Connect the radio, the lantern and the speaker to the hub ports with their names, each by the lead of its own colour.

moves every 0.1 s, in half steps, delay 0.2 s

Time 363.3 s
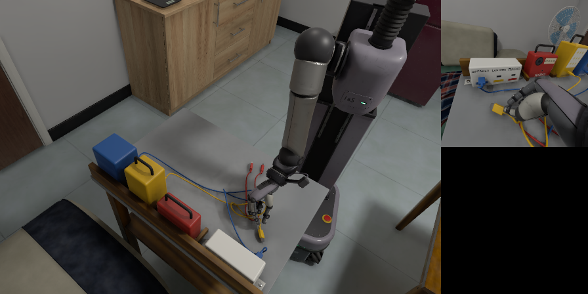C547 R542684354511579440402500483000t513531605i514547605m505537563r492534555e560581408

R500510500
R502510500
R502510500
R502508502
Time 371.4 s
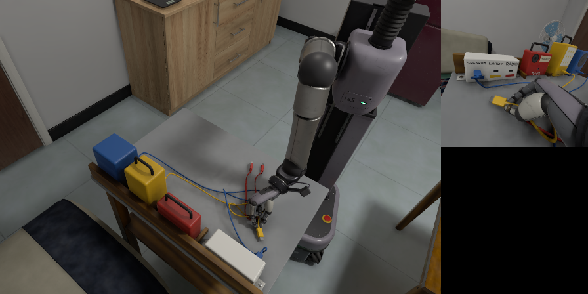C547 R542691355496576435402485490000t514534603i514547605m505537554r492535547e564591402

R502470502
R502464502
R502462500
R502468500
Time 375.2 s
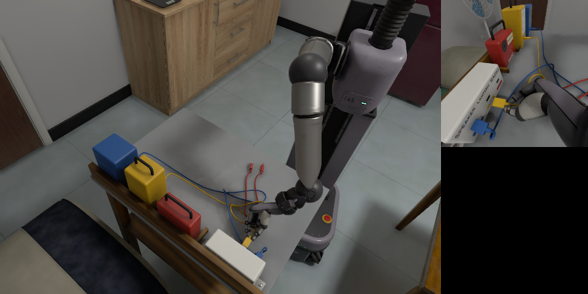C547 R535685343467563429428532562000t513532604i513547605m505537557r492535551e560593403

R498500498i501495499
Rt501506498i501494498m500501498r500501498
Rt500505498
Rt500504499i500496499
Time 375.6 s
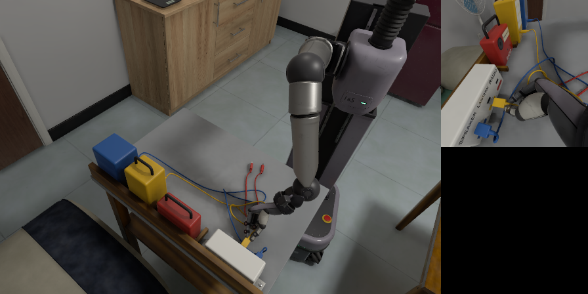C547 R534686343467557425432541561000t513533604i514547606m505536559r492534552e558593403

hold
hold
hold
R502498502495502493500e498494502
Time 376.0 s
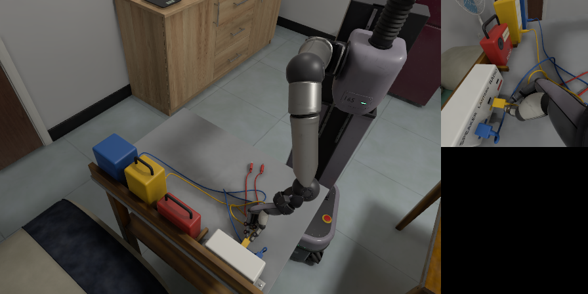C547 R534686342467557425432541561000t513532604i513547606m505537557r492535550e558593403

R500498500492504487500m500499501r500500501
R500496500492506487500t500503499i500497499r500499501
R498496498494504489500m500500502r500499502
R497496496t500502499i500498499
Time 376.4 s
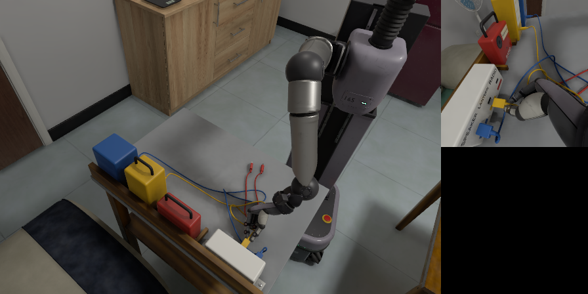C547 R534686342468557424435545561000t512532604i513547606m505537557r492535551e558592404

R497498496m500500502r500500502
R499498496t500502500
R499498496t501503499i501497499
Rt501505499i501495499r500500499
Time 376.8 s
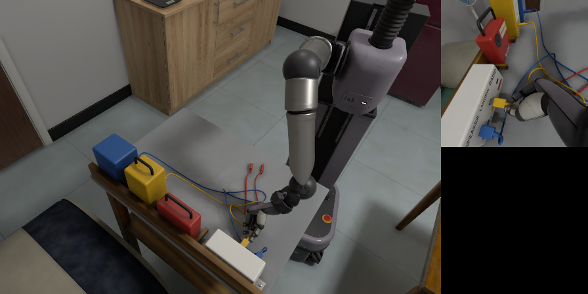C547 R533685342469556423438549561000t512532604i513548605m505537559r492534553e556592405

Rm500500499
Rm500500498r500500498
Rt501503499
Ri500496499
Rt501502499i500497499m500500501r500500501
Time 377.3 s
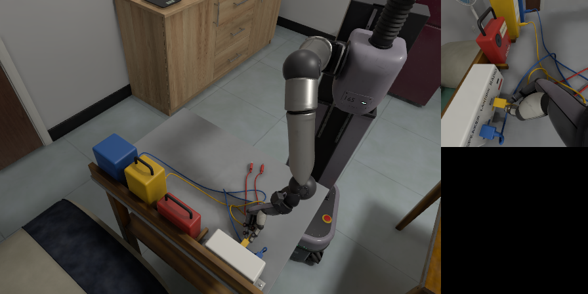C547 R533685342469556423438549561000t512533604i514548606m505537559r492534552e556592405

Rt501502500
Rr500500502
R500500500498500498500t501502500m500500501
R502500500495500493500i500498499m500500501
R502500500490500488500m500500501r500500501
R502498500487500486500m500500501
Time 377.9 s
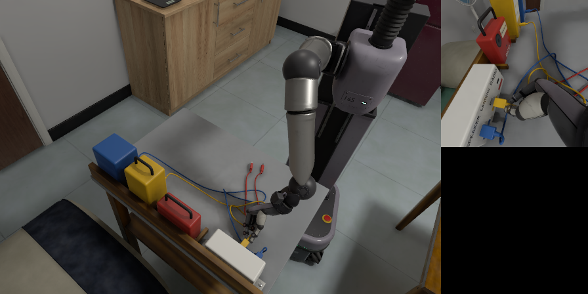C547 R533685342469556423438549561000t511532605i513547606m505537559r492534553e556592405

R500498500489500486500
Rm500500501
R500498498
R499500496
